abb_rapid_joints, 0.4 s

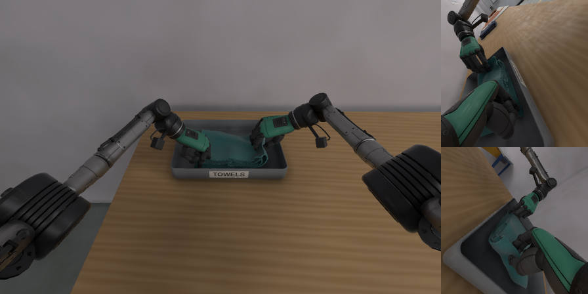R joints 72 14 -44 22 97 -75 -109, 660 -138 47, 25 22 -94, -10 98 20, 4, tips 17 42 122, 22 62 125, 4 60 125, -13 57 122, -28 58 109. L joints 63 12 -44 45 76 -77 -73, 602 70 20, 1 1 -100, -3 100 1, 0, tips 21 -44 80, 17 -49 125, 6 -43 74, -10 -40 66, -22 -39 59. Torso joints 260. Base. Head 0 36. Camera 134 0 520, 74 0 -67, 0 -100 0
T_ROB_R: MoveAbsJ [72.2,14.0,-44.3,22.3,97.2,-75.1,-108.6], vmax, fine, tool0;
T_ROB_R: g_MoveTo 4.3;
T_ROB_R: Set_thumb [17.2,41.8,122.0];
T_ROB_R: Set_index [22.0,61.9,125.4];
T_ROB_R: Set_middle [4.3,60.3,124.7];
T_ROB_R: Set_ring [-12.8,56.8,122.2];
T_ROB_R: Set_little [-27.5,57.7,109.4];
T_ROB_L: MoveAbsJ [63.4,12.0,-44.0,44.5,76.2,-77.2,-73.3], vmax, fine, tool0;
T_ROB_L: g_MoveTo 0.0;
T_ROB_L: Set_thumb [21.5,-44.4,80.1];
T_ROB_L: Set_index [17.0,-49.1,124.8];
T_ROB_L: Set_middle [6.2,-43.4,74.2];
T_ROB_L: Set_ring [-10.0,-40.0,66.3];
T_ROB_L: Set_little [-22.3,-39.1,59.4];
Set_torso [260.4];
Set_base [0.0,0.0,0.0];
Set_head [-0.1,35.9];

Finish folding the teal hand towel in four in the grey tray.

T_ROB_R: MoveAbsJ [68.2,19.0,-48.4,37.4,93.3,-69.7,-97.4], vmax, fine, tool0;
T_ROB_R: g_MoveTo 0.0;
T_ROB_R: Set_thumb [19.7,72.6,104.9];
T_ROB_R: Set_index [20.2,39.9,116.9];
T_ROB_R: Set_middle [4.1,49.0,120.8];
T_ROB_R: Set_ring [-12.8,54.7,121.2];
T_ROB_R: Set_little [-27.5,56.7,109.4];
T_ROB_L: MoveAbsJ [63.4,11.9,-44.0,44.3,76.1,-77.1,-73.4], vmax, fine, tool0;
T_ROB_L: Set_thumb [21.5,-44.6,80.0];
T_ROB_L: Set_index [16.0,-53.7,125.7];
T_ROB_L: Set_middle [6.3,-43.1,74.4];
T_ROB_L: Set_ring [-10.0,-40.0,66.5];
T_ROB_L: Set_little [-22.3,-38.6,60.1];
Set_base [0.0,-0.1,0.0];
